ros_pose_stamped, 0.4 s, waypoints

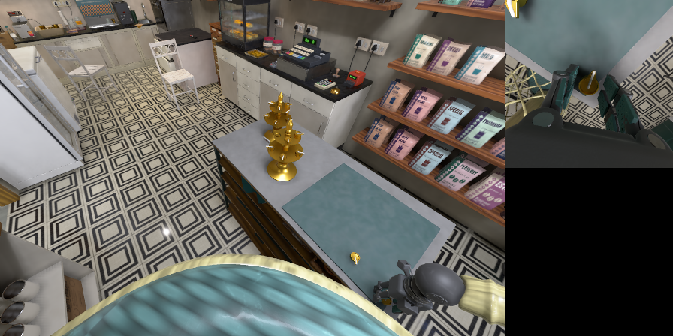R 384 -338 896, 0 0 -100, -14 -99 0, 47. Base. Camera 123 29 1642, 62 26 -74, 39 -92 0
pose: {position: {x: 0.3836, y: -0.3381, z: 0.8959}, orientation: {x: -0.998, y: 0.070, z: 0.001, w: 0.000}}
gripper: {position: 0.0468}
base: {forward: 0.0000, left: 0.0000, turn_left: 0.000}

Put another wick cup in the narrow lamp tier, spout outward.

pose: {position: {x: 0.3832, y: -0.3381, z: 0.8959}, orientation: {x: -0.998, y: 0.070, z: 0.001, w: 0.000}}
gripper: {position: 0.0248}
base: {forward: -0.0001, left: 0.0000, turn_left: 0.000}
